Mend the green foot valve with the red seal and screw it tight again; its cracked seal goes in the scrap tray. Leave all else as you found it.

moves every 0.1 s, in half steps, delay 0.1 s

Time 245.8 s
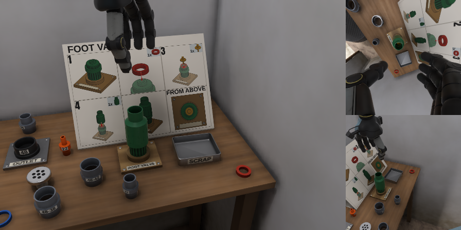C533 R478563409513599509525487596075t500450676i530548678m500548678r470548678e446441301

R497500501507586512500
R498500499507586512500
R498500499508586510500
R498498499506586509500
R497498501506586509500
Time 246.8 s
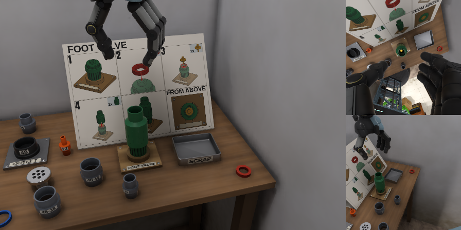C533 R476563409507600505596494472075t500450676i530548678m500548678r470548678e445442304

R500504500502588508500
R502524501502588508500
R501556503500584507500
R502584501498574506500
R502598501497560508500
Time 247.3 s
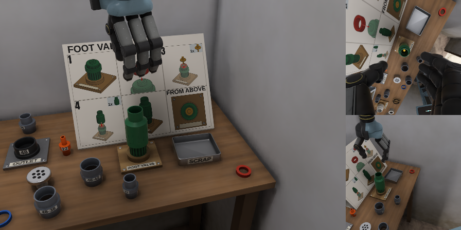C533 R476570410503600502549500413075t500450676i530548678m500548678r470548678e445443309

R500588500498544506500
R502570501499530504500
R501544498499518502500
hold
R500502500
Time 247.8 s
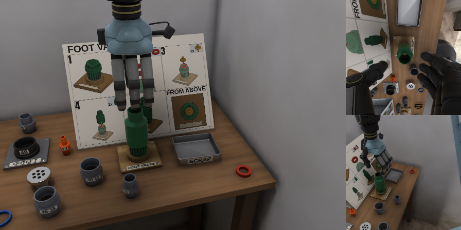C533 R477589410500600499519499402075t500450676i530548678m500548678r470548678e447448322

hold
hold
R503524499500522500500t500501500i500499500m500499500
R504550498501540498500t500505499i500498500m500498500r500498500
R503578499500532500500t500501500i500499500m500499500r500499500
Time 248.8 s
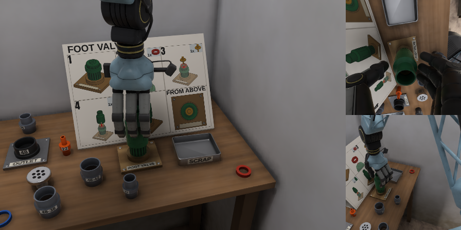C533 R477610410500600499499499400072t500452676i530547678m500547678r470547678e449455335

hold
hold
Rt500502500i500498500m500498500r500498500
R500500500t500505500i500495500m500495500r500495500
Rt500509500i500492500m500492500r500492500
Rt500511500i500490500m500490500r500490500
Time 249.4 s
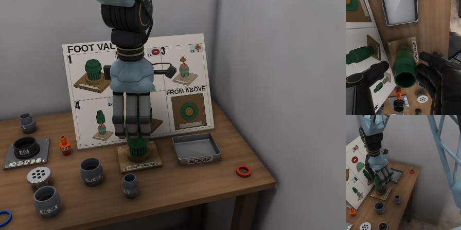C533 R477610409500600500499500400067t500454676i530544678m500544678r470544678e449455336

Rt500512500i500489500m500489500r500489500
Rt500512500i500488500m500501500r500488500
Rt500501500i500501500m500499500r500501500
Rt500509497i500499499m500493498r500499499
Rt500518494i500494498m500484497r500494498
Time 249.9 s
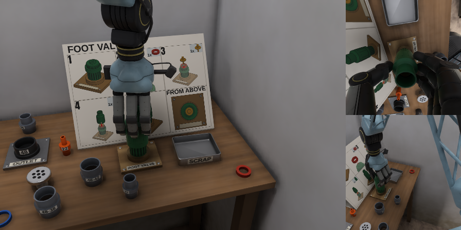C533 R477610410500600500499500400055t500464676i530533678m500542678r470533678e449455336

Rt500526491i500488497m500481496r500488497
R498500499500496500500
R499498497502472501500t500527490i500490497m500476495r500491498
R499498497502444501500
R499498497501418498500i500491498
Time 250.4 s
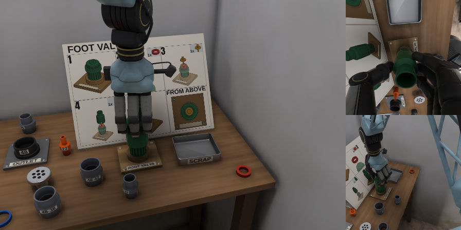C533 R477611410500600500511500401051t500467675i530527676m500541678r470525676e450455336

R499498497501404498500t500528490e536498486
R499498497500396500500
R499498497502394501500
R501498498502394501500
R502498497502396501500
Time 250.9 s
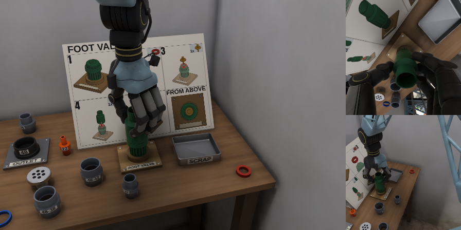C533 R476611409500600500583500445051t500467675i530526676m500541678r470526676e458455333

R504498498500396500500
R504498498500396500500
R503498499502396501500e546504485
R504498501502398501500
R504498501500398500500
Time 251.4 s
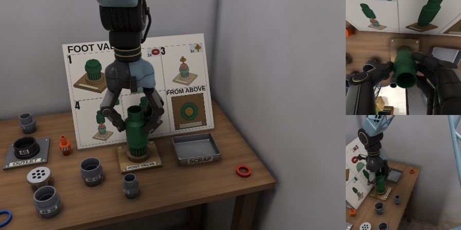C533 R476611408501600500594499534051t500467675i530526676m500541678r470526676e467456330

R506498502500396500500
R505498503499396502500
R505498503499396502500e551514486
R504498505500396500500
R504498505500396500500
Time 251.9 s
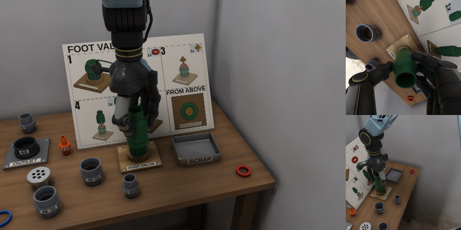C533 R477610408500600500530500596051t500466675i530526676m500541678r470525676e477458326

R504498505500398500500
R503498507499398502500e557522488
R501498506499396502500
R501498506500396500500
R501498506500396500500e556528492
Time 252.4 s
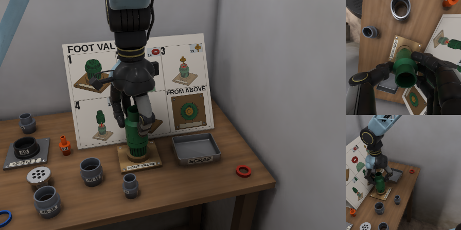C533 R478610408500600500441500581051t500466675i530526676m500541678r470525676e490462323

R498498506498396499500
R498498506498396499500
R497498505500396500500e557536490
R497498505500398500500
R498498503500400500500
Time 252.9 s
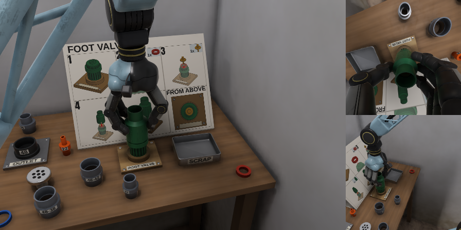C533 R478610409500600500400500502051t500466675i530526676m500541678r470525676e505470320

R496498502498402499500e552540494
R496498502498402499500
R496498502500402500500
R496498499501402498500
R496498499500404500500e545544494
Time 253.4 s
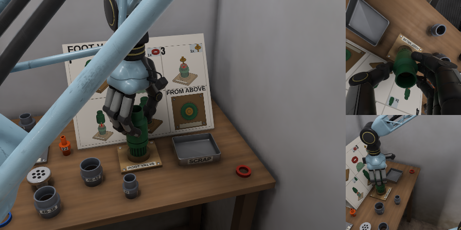C533 R478610409500600500435500424051t500467675i530526676m500541678r470525676e518480318

R496498499500406500500
R498498499500406500500
R498498499501410498500e535544495
R499498497501420498500
R499498497500442500500
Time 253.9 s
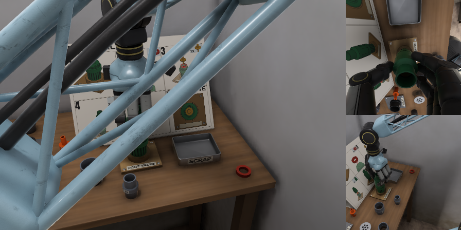C533 R477610410500600500513500401051t500467675i530526676m500541678r470525676e528492317

R501498498500470500500
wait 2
Rt500522493i500494498m500481496r500494498
Rt500509498i500498499m500492499r500498499
R504498498500504500500t500499500i500501500m500500501r500501500
Rm500501500
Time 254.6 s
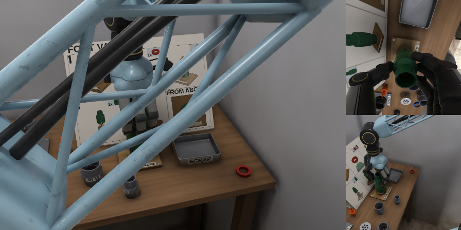C533 R477610410500600500533500405052t500466675i530526676m500541678r470526676e531496317

Ri500501500r500501500
Rt500500499i500501500m500501500r500501500
R501500498500504500500t500499500i500503500m500503500r500503500
R500500500500508500500t500494500i500509501m500506500r500510501
R502500501500530500500t500489500i500515501m500509500r500518501
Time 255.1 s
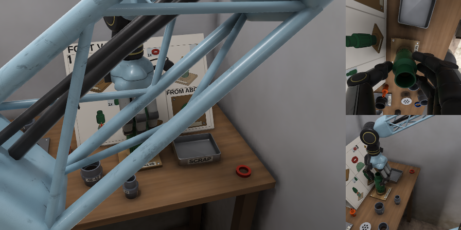C533 R477610409500600500530500405058t500463675i530529677m500544678r470529676e531495317

R502500501500554500500t500489500i500513501m500507500e483476500
R501500498500576500500t500494501i500509501m500503500r500508501
R501500498500590500500t500498500m500499499e467458502
R501498498500594500500i500502500
R501498498500594500500m500498500
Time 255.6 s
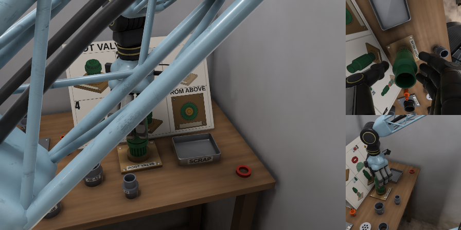C533 R477610409500600500471500404074t500453676i530544678m500550678r470544678e526488317

R503500499501596498500m500498500e456456504
R501500498501598498500m500497500
R501500498500598500500m500497500
R501498498502598501500m500497500
R501498498502598501500e452462506
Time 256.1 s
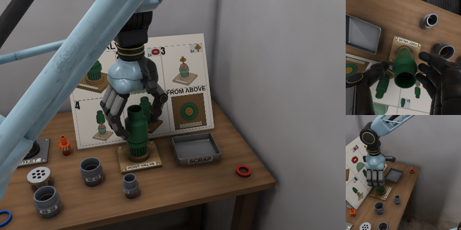C533 R478610409500600500408500460070t500453676i530544678m500547678r470544678e514477319

R499498497500598500500
R499500497500598500500
R498500499500600500500
R499498497500602500500e451472508
R499498497500602500500
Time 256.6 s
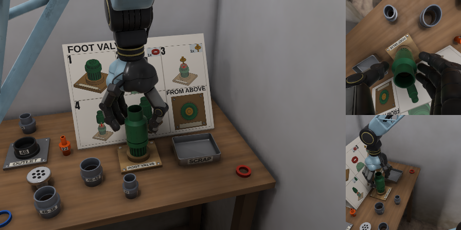C533 R478610409500600500412500547069t500453676i530544678m500545678r470544678e500467321

R499500497502602501500
R497500498502602501500
R497498501500602500500
R497498501500604500500
R497500501500604500500e456486511
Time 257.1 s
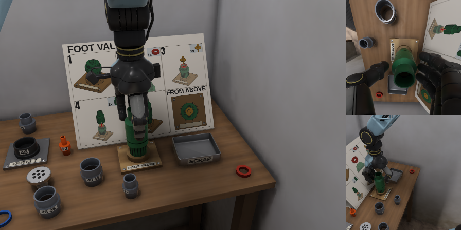C533 R477610408500600500485500599069t500453676i530544678m500545678r470544678e486460324

R498500499500602500500
R500500500500602500500
R497498501500604500500
R497498501500604500500
R499500502500602500500
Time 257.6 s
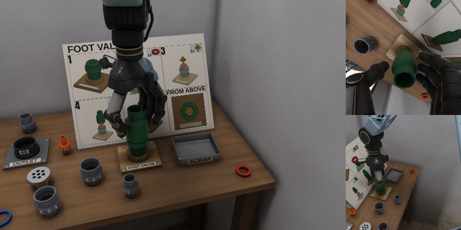C533 R477610408500600500571500570069t500453676i530544678m500545678r470544678e475457327

R498500503500602500500
R498498503500600500500e467494509
R499498502500600500500
R502500501500598500500
R499500502500598500500
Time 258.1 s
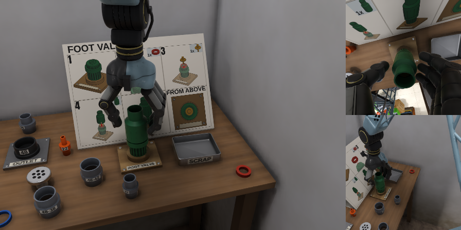C533 R477610409499600500599501486069t500453676i530544678m500545678r470544678e465455330

R501500503500600500500
R502500501500602500500
R502500501498602499500
R502500501498602499500e469500510
R502500501500600500500
